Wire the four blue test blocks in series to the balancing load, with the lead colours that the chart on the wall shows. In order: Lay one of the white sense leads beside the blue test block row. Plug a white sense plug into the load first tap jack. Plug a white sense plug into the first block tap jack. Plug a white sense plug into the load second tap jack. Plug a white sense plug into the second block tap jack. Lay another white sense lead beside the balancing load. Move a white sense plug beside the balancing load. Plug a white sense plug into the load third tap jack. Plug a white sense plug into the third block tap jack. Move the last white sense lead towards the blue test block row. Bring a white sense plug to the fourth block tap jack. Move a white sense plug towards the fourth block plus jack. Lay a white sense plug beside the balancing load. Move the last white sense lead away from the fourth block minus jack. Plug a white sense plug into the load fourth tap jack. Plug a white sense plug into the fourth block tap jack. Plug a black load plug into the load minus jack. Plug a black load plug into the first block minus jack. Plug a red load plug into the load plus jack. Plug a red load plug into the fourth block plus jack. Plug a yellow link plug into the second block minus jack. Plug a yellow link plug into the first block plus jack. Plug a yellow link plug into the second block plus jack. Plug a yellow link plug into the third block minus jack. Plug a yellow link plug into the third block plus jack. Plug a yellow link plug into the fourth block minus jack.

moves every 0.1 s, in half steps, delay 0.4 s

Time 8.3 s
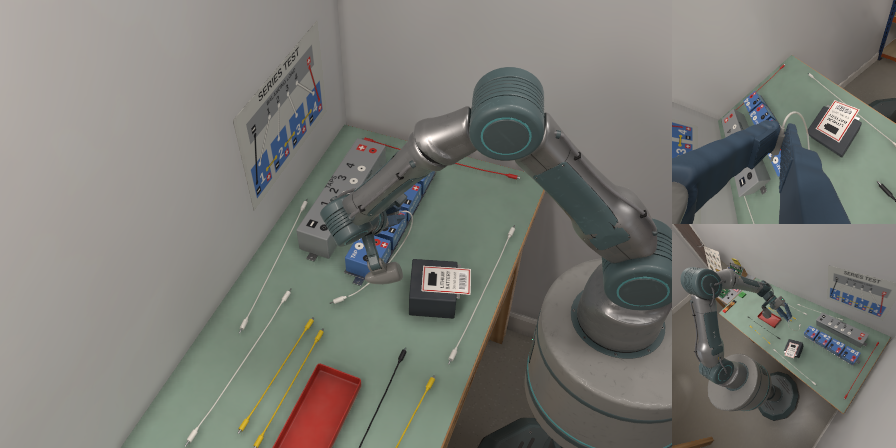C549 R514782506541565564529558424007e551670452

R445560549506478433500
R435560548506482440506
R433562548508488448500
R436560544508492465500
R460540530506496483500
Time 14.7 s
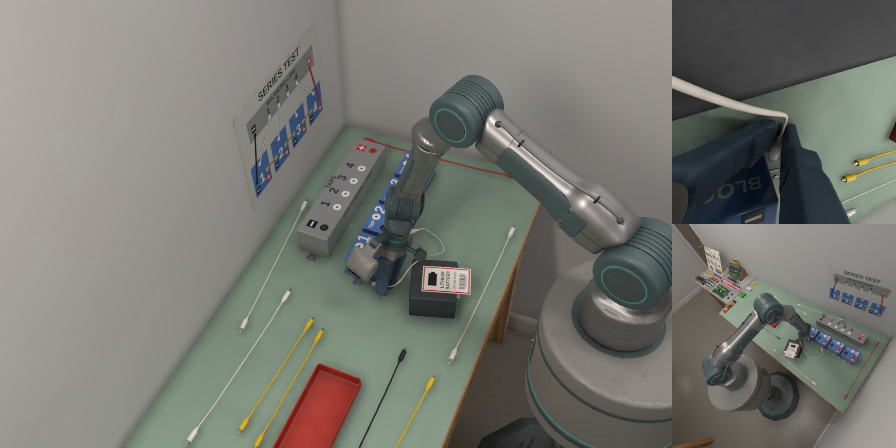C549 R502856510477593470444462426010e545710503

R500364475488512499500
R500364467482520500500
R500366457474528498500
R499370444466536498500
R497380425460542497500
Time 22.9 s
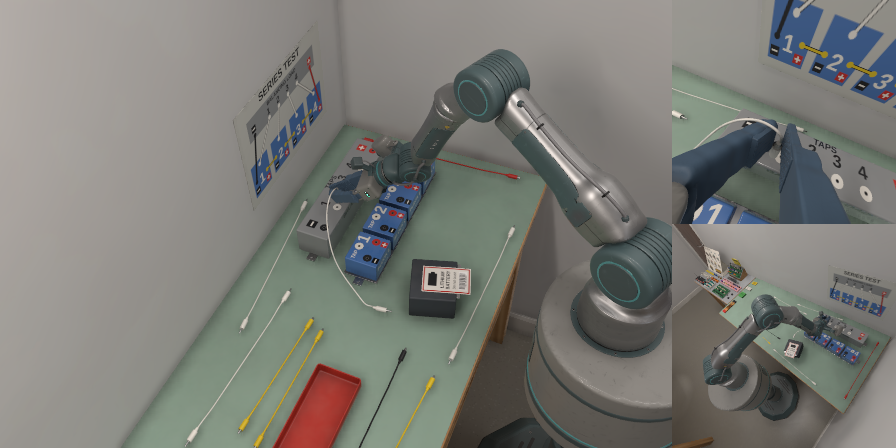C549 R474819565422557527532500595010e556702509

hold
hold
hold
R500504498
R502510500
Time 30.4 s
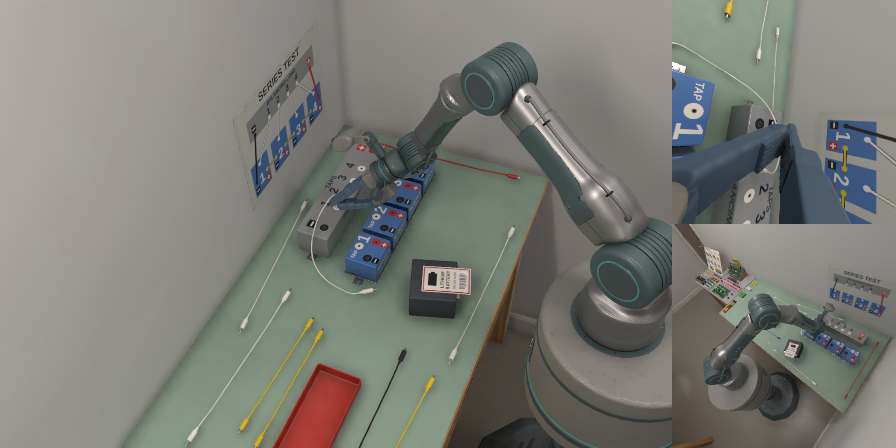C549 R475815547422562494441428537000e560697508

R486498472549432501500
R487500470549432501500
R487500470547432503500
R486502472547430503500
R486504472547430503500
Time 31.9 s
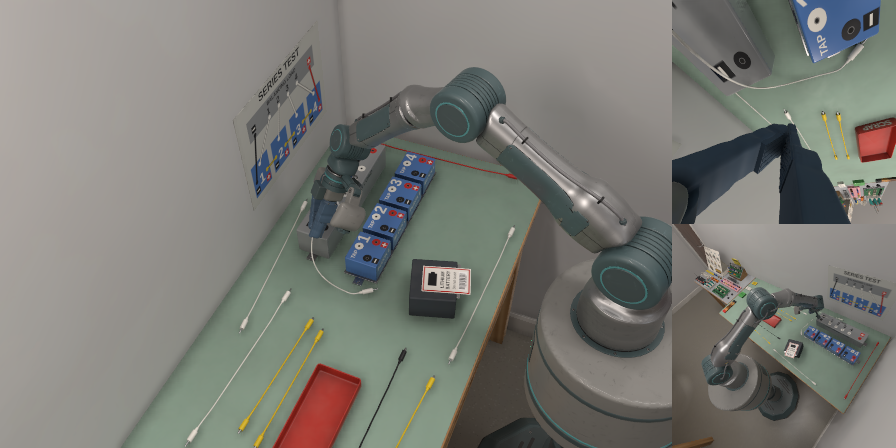C549 R463820527462588472545491411000e545703498

R496526489532424495500
R498528491530424493500
R498532491529424490500
R498536491527424490500
R498546491521432489500
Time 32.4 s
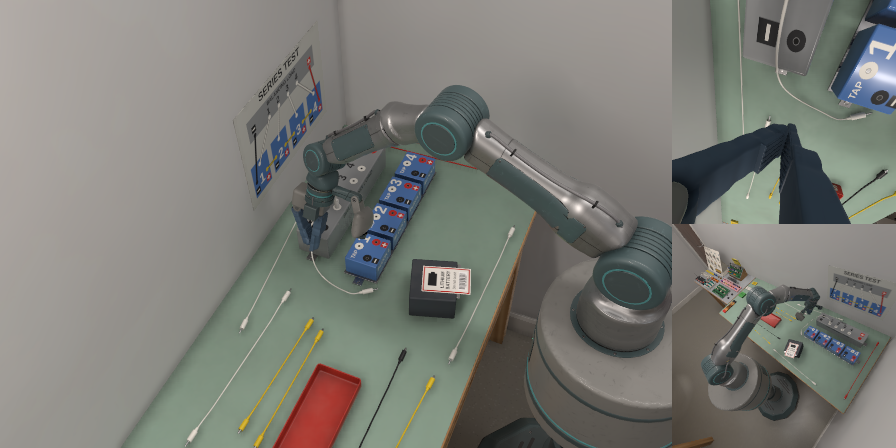C549 R461827523481596482592511461000e538708493

R498558491517446490500
R498564491510466492500
R499556494505486497500
R502538499
R502516499
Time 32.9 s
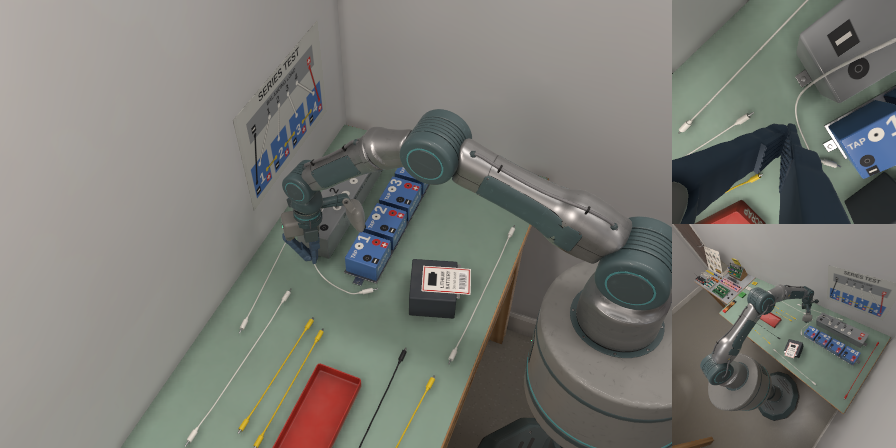C549 R460837522497600497596504528000e531716486

R502502499
hold
R502496499500500500500
R502506500
R502522500
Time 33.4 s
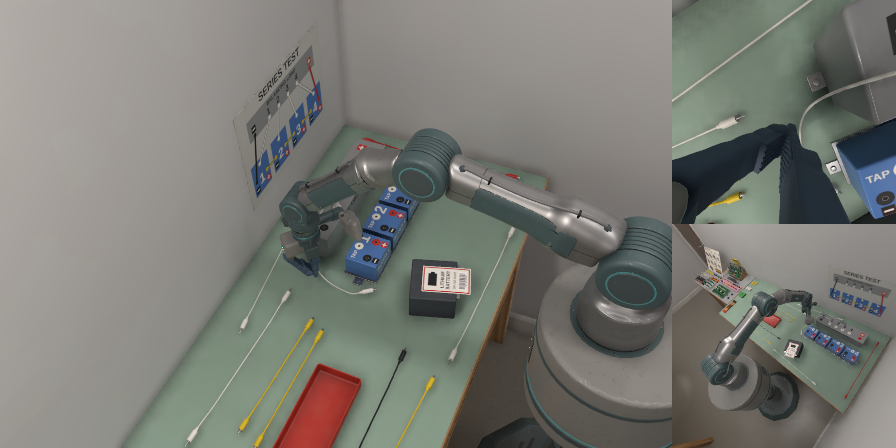C549 R459848521500600500593500538000e527726485

R504534501
R504532499
R502524499
R502518499
R502512500
hold
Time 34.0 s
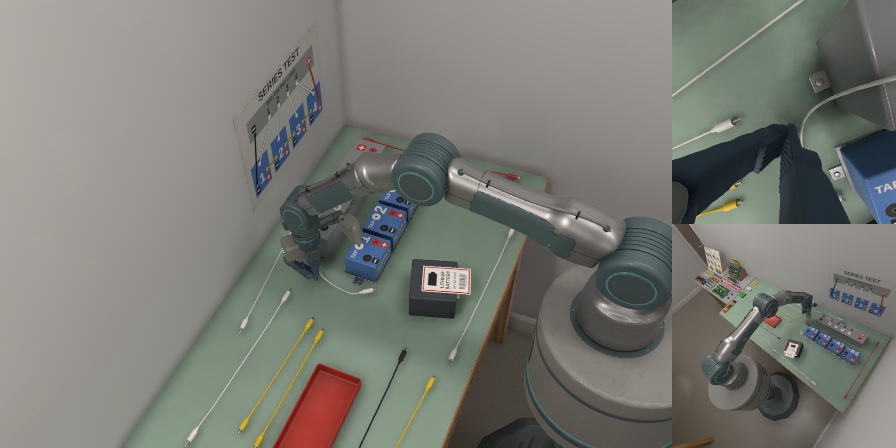C549 R459852521500600500593500538000e526730486

hold
hold
R502502500
R504500501
R509500504
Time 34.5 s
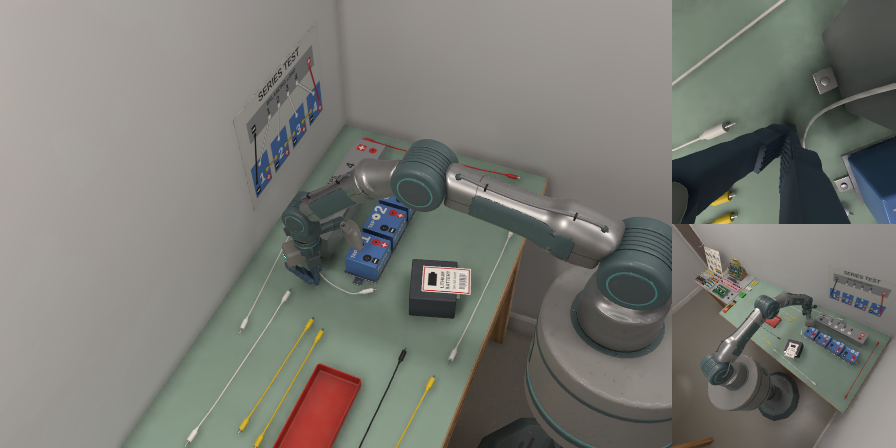C549 R459856521500600500593500538000e526733486

R519500507
R526500510
R532500512
R543500516
R553500521
R560500523
R557498522
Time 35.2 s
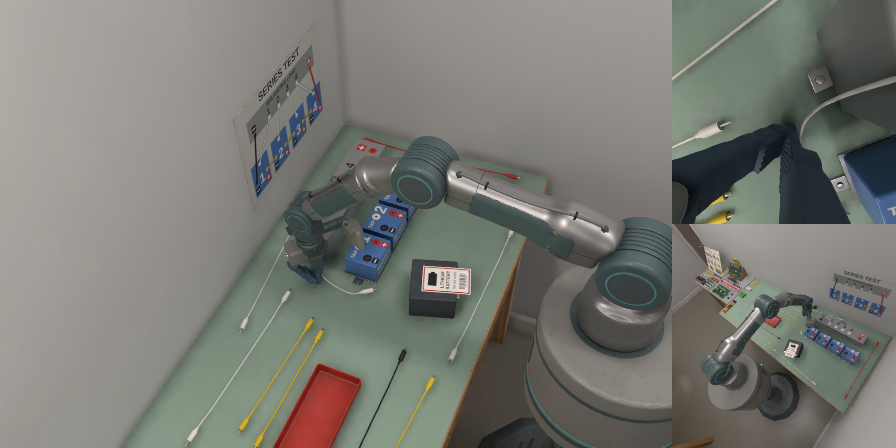C549 R461856521499600500593500538000e527731487

R534496512
R508490502
R495478497
R493464496
R499446494
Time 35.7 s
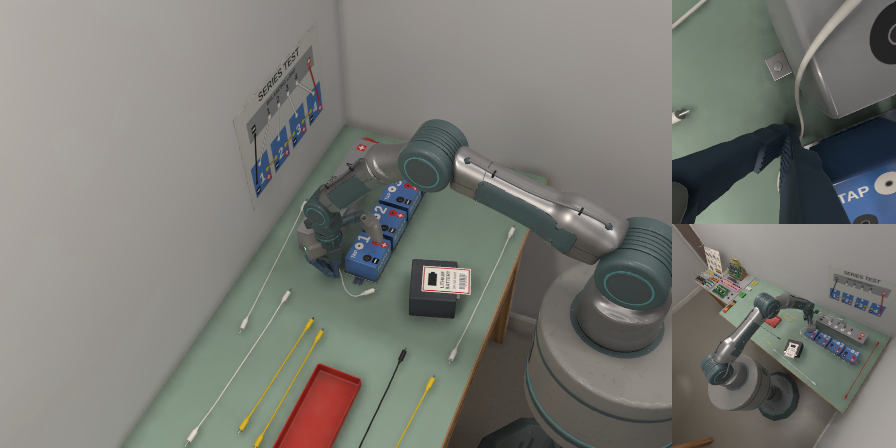C549 R473856526500600500593500538000e531724491

R506428491502498500526
R516406485509486498500
R521392480517470496500
R522394478528452494500
R521404480535440492500
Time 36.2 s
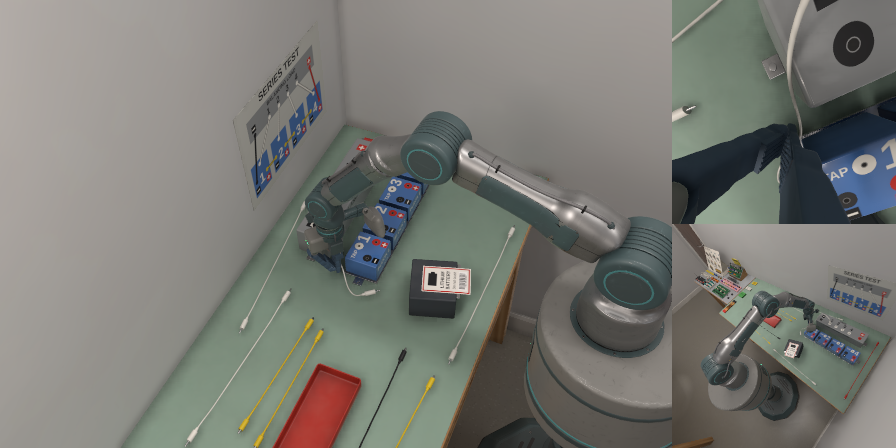C549 R473850526500600500593500538000e532719490

R524412479535432490500
R526418475533430489500
R535442463529428489500
R544474453524428485500
R544520453517428479500
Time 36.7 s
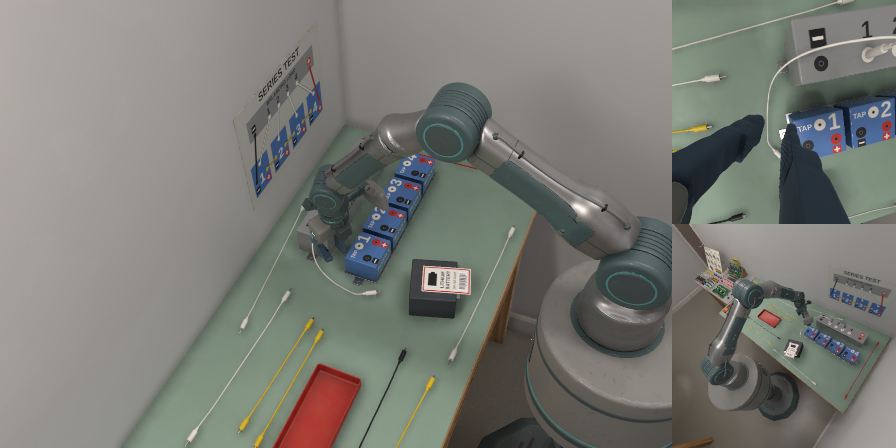C549 R478826522500598519577488563026e538695479

R536560461512428476500
R532592471506434477500
R528602476501442480500
R522598487497464485500
R515588497497486493500
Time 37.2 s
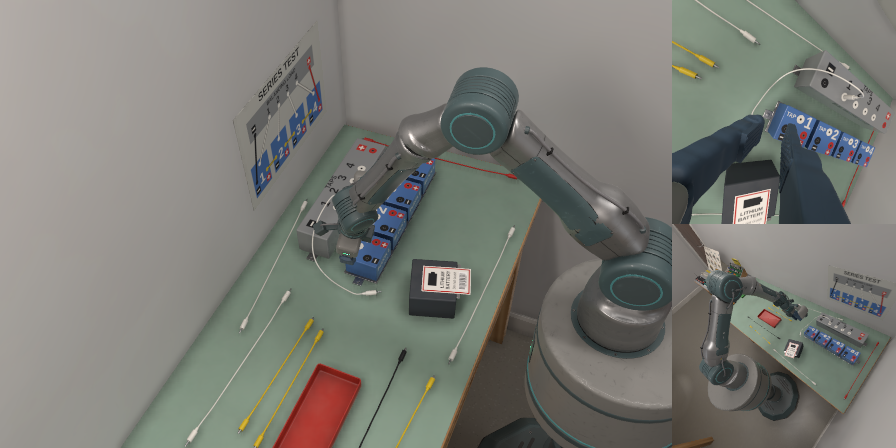C549 R487815512491591540522463590026e544680466

R508568508499498498500
R504550509
R503524507
hold
R502496500
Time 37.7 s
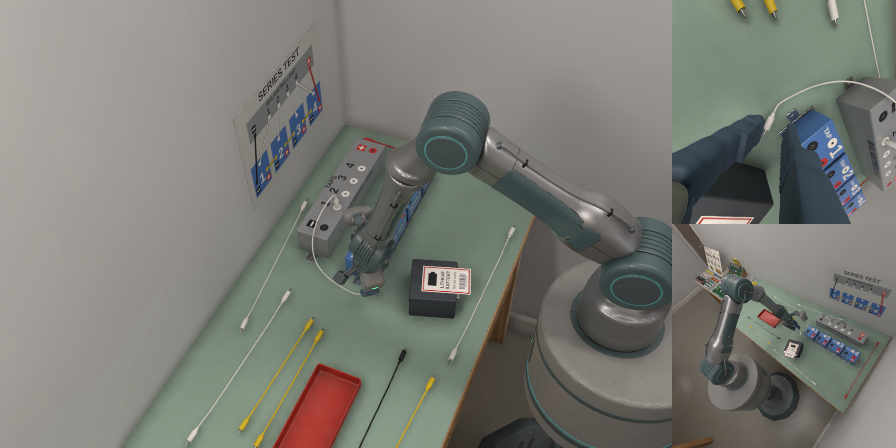C549 R492840507490592537478461590026e534694469

hold
R502498500
hold
hold
R506498501
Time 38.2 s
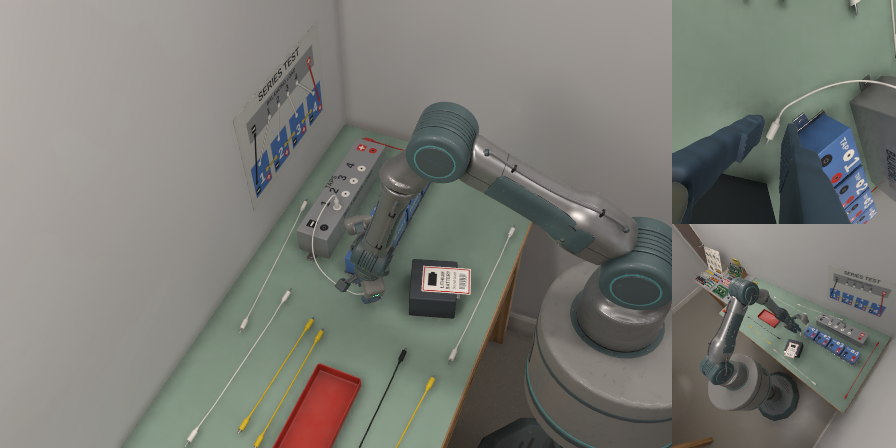C549 R492847509491592537478462590026e532700471

R505498503
hold
hold
hold
R505518503500516500492
R505536505500532500500
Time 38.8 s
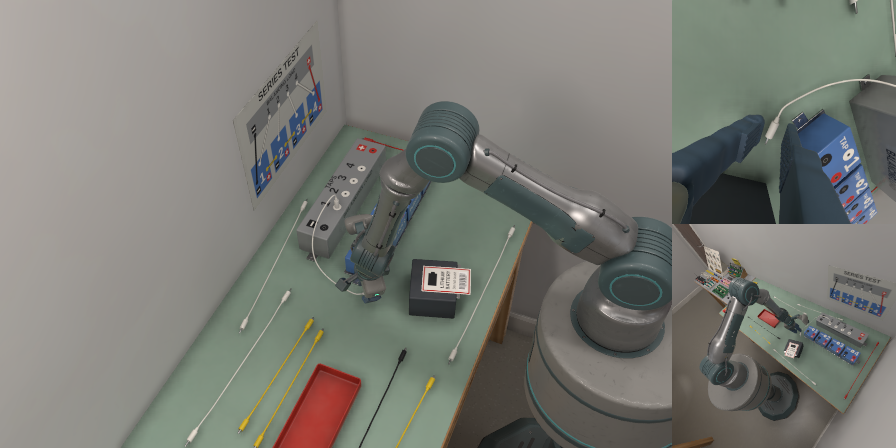C549 R492847509491592537478462590026e532700472

R504538507500526500500
R503526507502510500489
R503522505
R503524505500500502494
R501514504
R503508503500500500497
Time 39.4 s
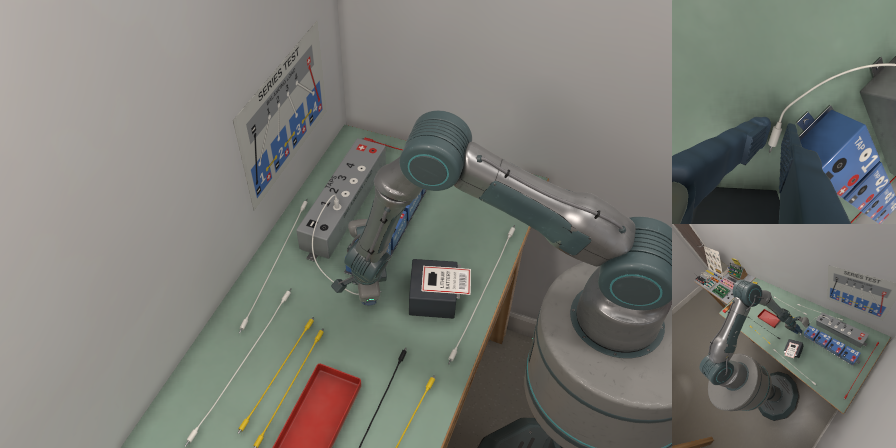C549 R493853510497593538491462592018e529706472

hold
hold
R503500503
R503492503
R502488500
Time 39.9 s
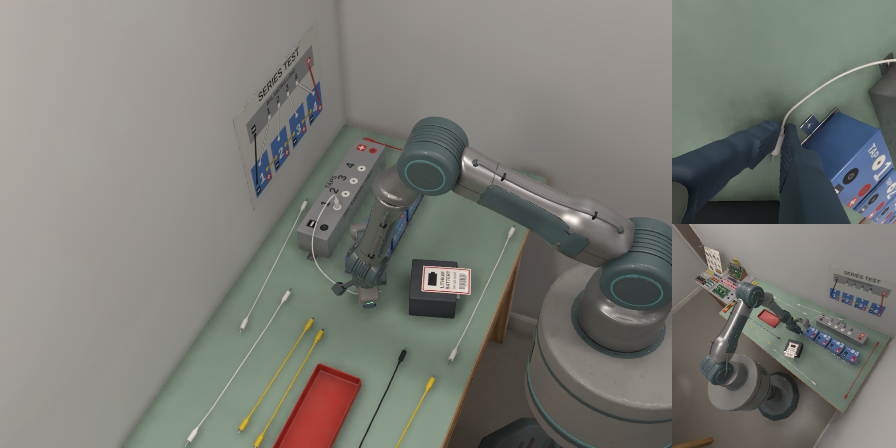C549 R493857511496592538492462592006e528709473

R503484497500500500516
R504478491
R505472487500500502526
R505472487
R504474491500500500500
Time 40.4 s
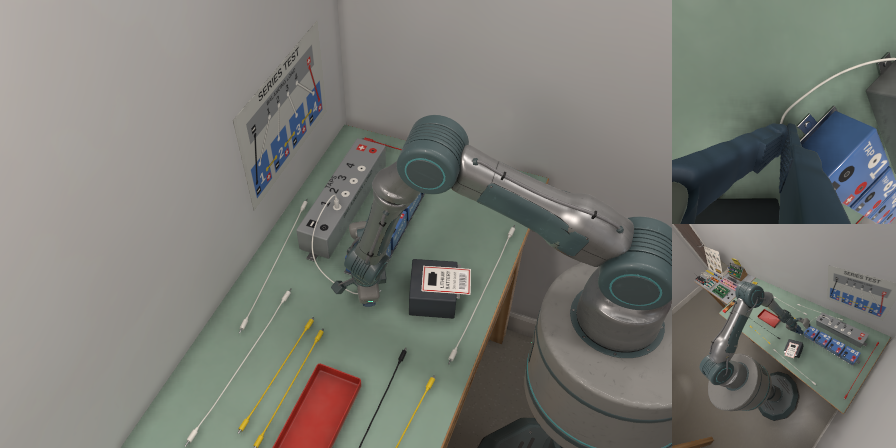C549 R493856511497592538492462592000e528708473

R503484495
hold
hold
R502498500
R502498500500500500492
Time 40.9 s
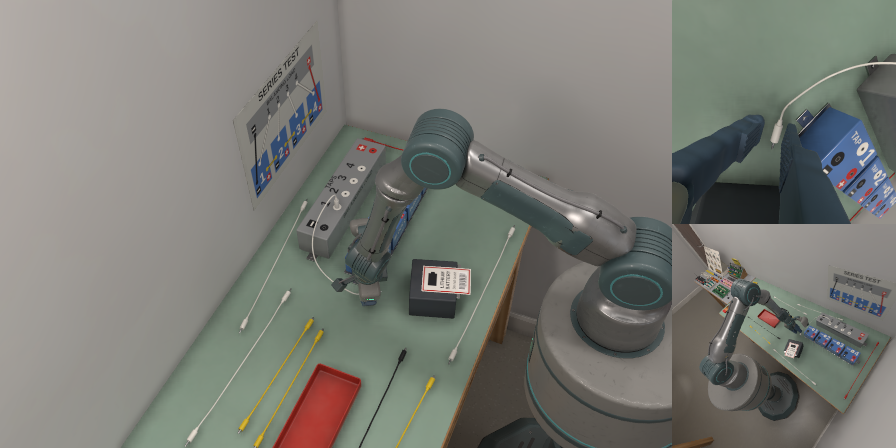C549 R493850509496592538492462592026e530703471

R501510504
R500522510500498500500
R501528513
R502524509500498500495
R503522507
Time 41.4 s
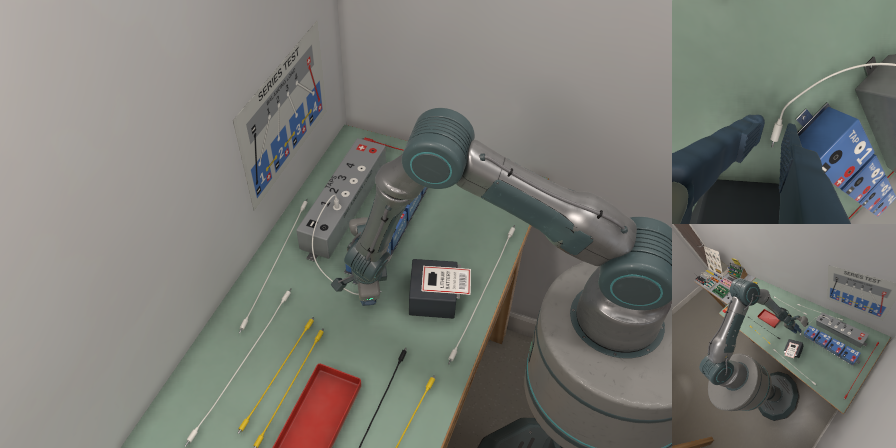C549 R493849509496592538492462592022e530702471

R503522505500500502500
R501514502
R503510503500500500495
hold
hold
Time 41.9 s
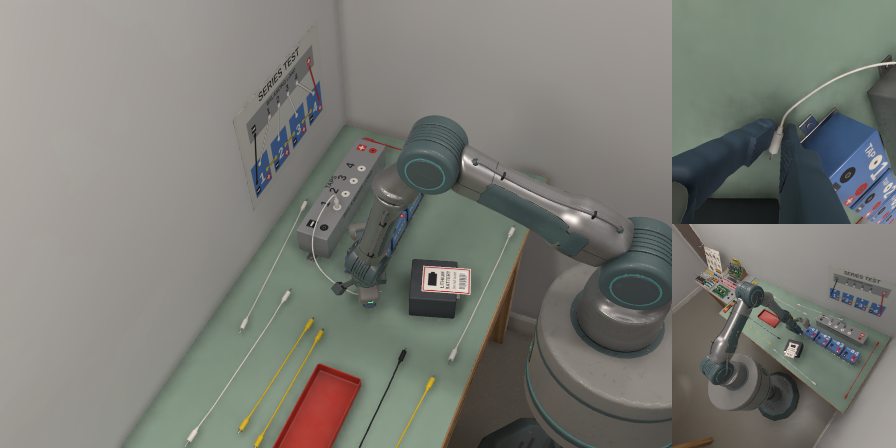C549 R493856511496592538491462592013e528708473

hold
R503508505500502500497
hold
hold
hold
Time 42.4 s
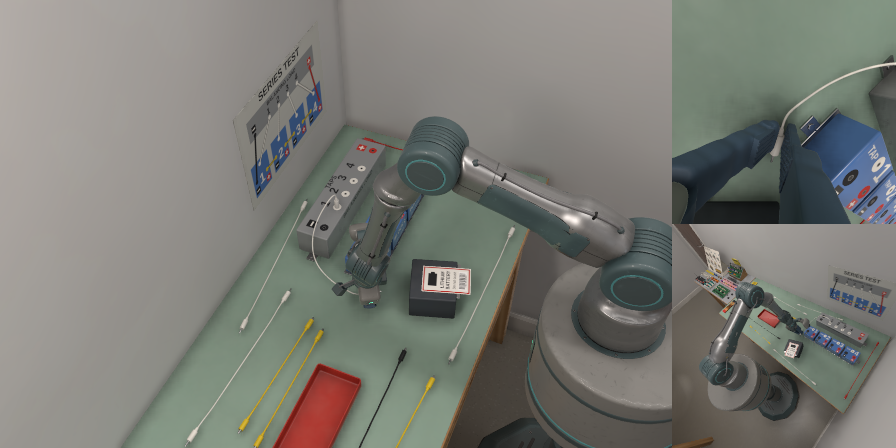C549 R493857511495592538491462592008e528709474

R503478503
R501446502504502501500
R498416501518520504500
R498410500531538507500
R494420501542552512500
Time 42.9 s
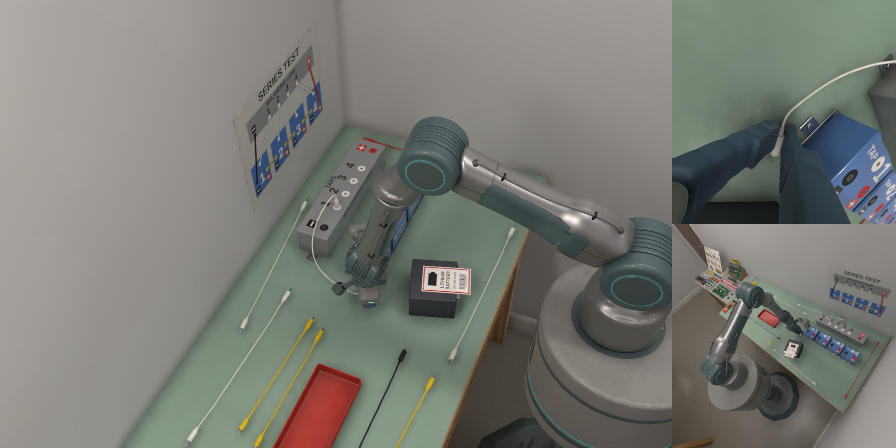C549 R492857511496592538491462592008e528709474

R489432504550556516500
R483442504555556521500
R481446504555552527500
R479450509556550534500
R483456519555548538500
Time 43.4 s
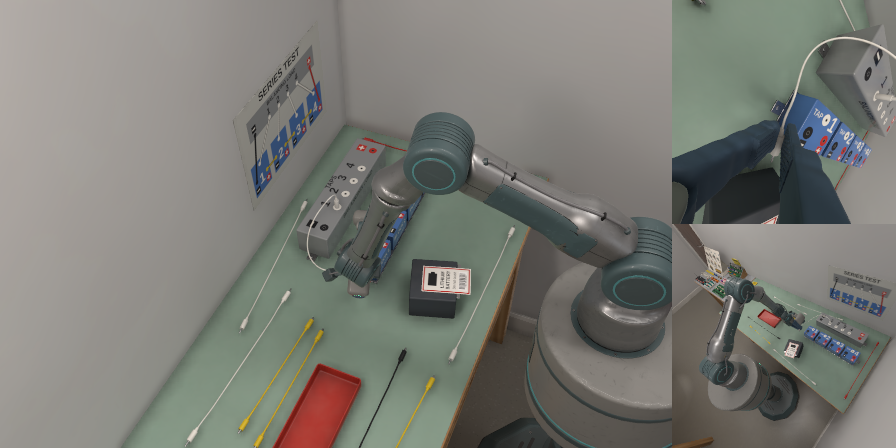C549 R491838512503581558519443580008e529700465

R493464529554546540500
R501470537554546540500
R509476541556544540500
R513480542556542540500
R515484541558538543500
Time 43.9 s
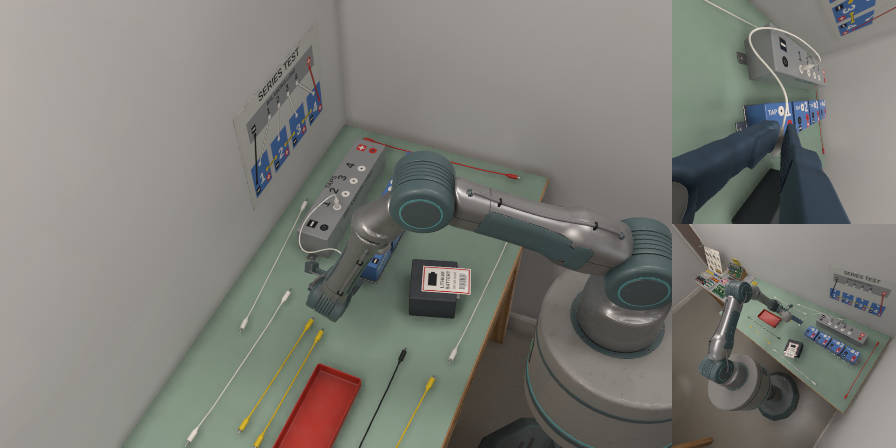C549 R486825515518550584564429528007e522710453

R517488539558536543500
R520496538556534542500
R520504538552532539500
R520518538542524533500
R520530538527518523500
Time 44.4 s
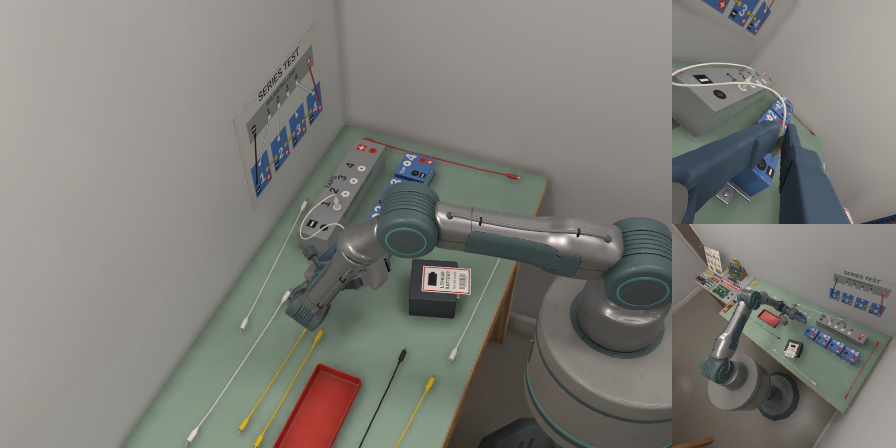C549 R488820525540517590586459469007e517730456

R517536531514508511500
R515538522505502503500
R510524511
hold
hold
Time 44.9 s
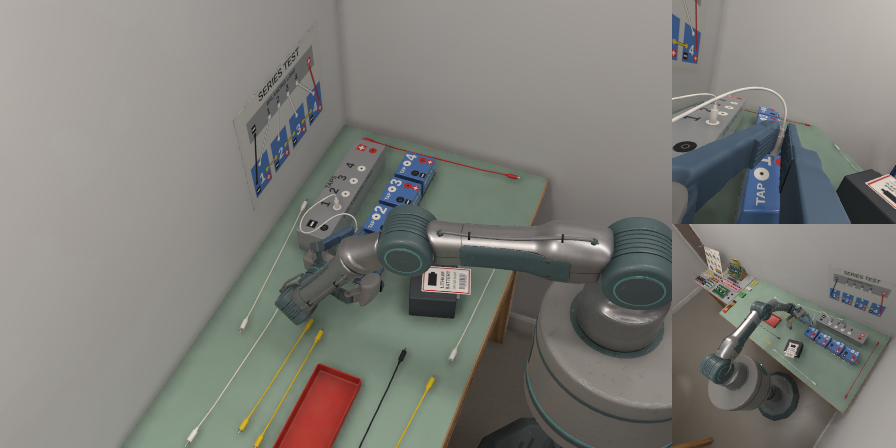C549 R492825535559500581581500441007e517754464

hold
hold
R498504500
R496510501
R498514500
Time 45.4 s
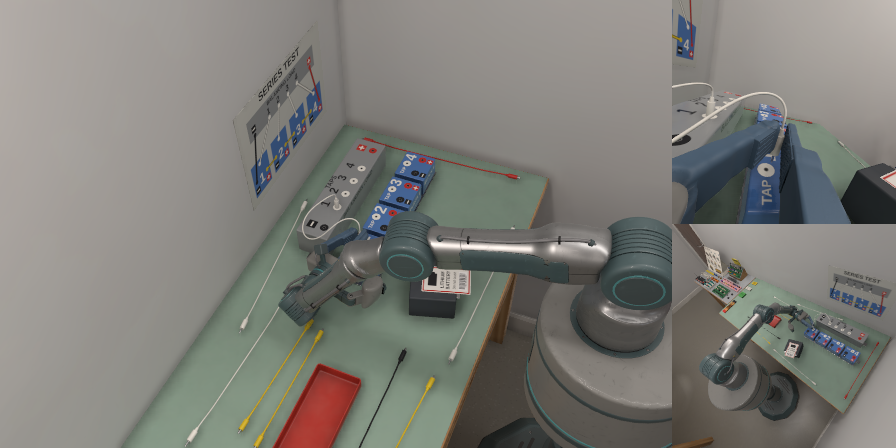C549 R493829537559499581581501441007e518761466

R502512500
hold
R504502501
hold
hold
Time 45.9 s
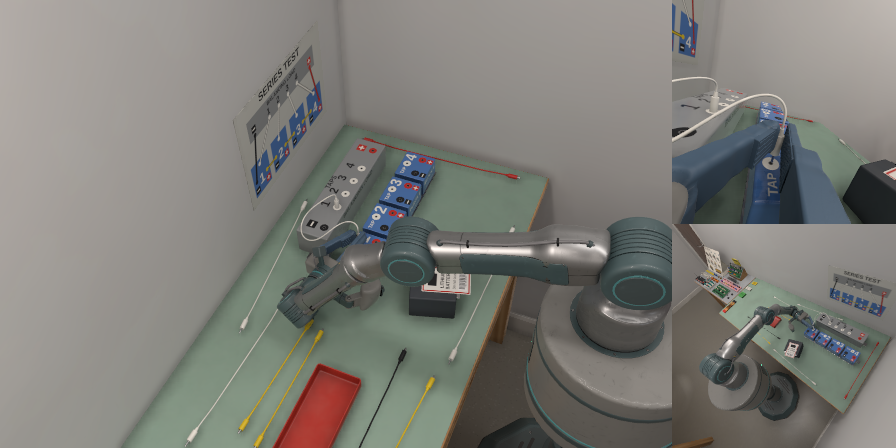C549 R492832537559500581581501441007e519765466

hold
R504502501
R504506501
R504506501
hold
R504498501
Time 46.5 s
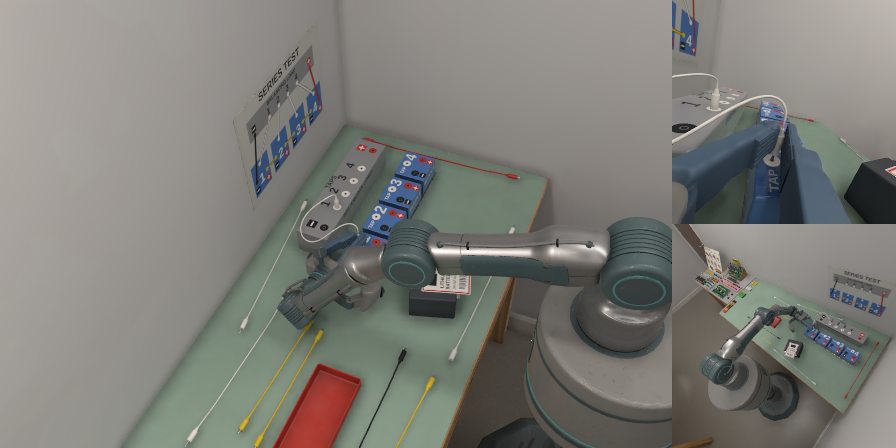C549 R492833537559499581581501441007e519766466

R504494501500500500511
hold
hold
R504494501500500502500
R504496501495500503500
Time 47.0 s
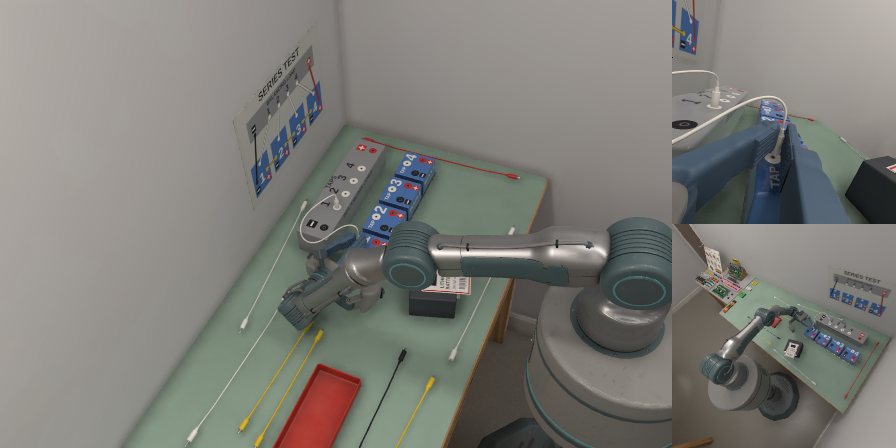C549 R492834537559499581581501441007e519768466

R509498506480500514500
R514498511462500528500
R514496510452500536500
R508498502452500536500
R502500499468502523500
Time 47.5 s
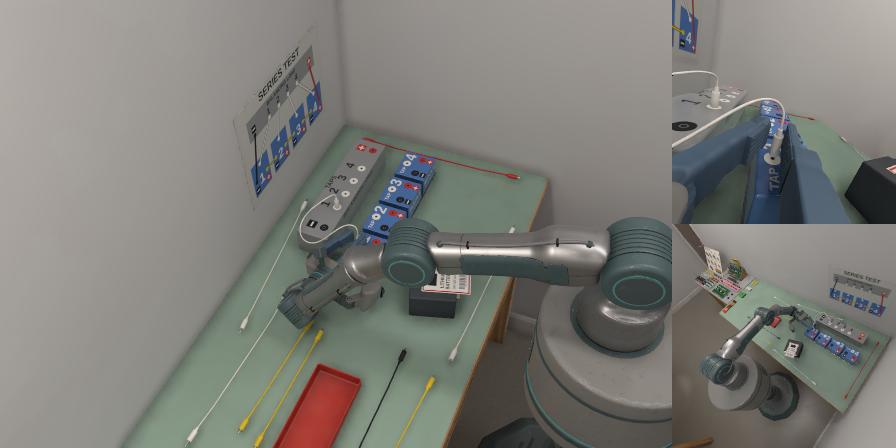C549 R492834537559502581581501441018e519766466

R500498500487502509482
hold
R500498500500500500500
hold
hold
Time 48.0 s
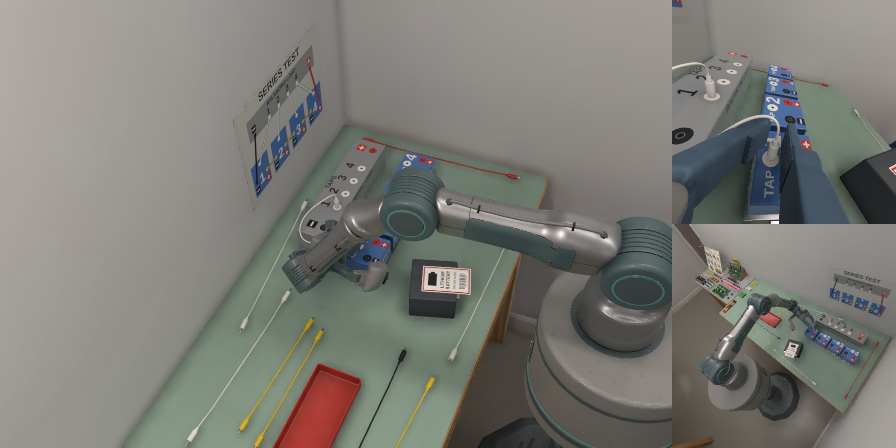C549 R494834538553542574581501441018e519736470

hold
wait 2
R503498503488500507500
R505502505478500513500
R505510503481500512500
R504518501
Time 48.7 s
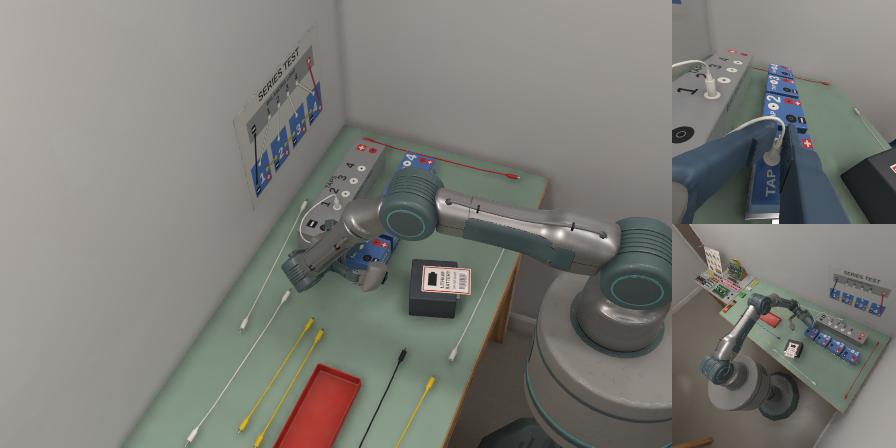C549 R493834539553542574581501441010e519736471

R504522501
R504522501
R506520501
R506518501
R506518501498500500500
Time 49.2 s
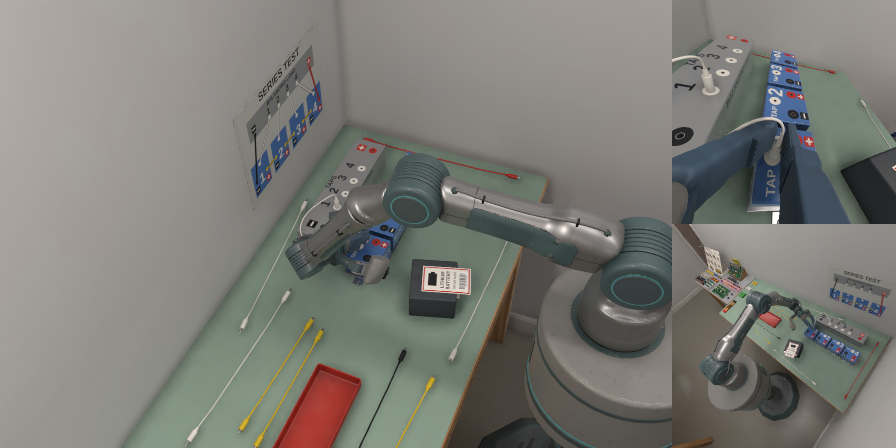C549 R494835539549553569581501441010e521730473

hold
hold
R507510504
R507504504
R507500504
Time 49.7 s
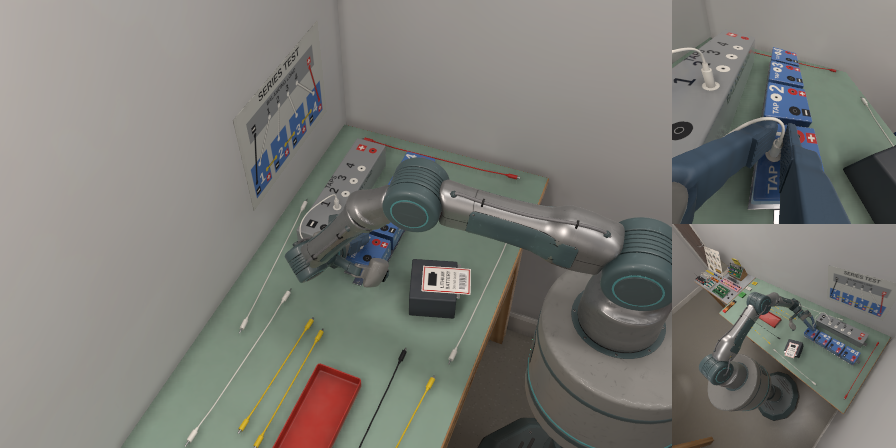C549 R493837539549553569581501441010e521732473

R507496504
hold
hold
hold
R504496499500500500500
hold
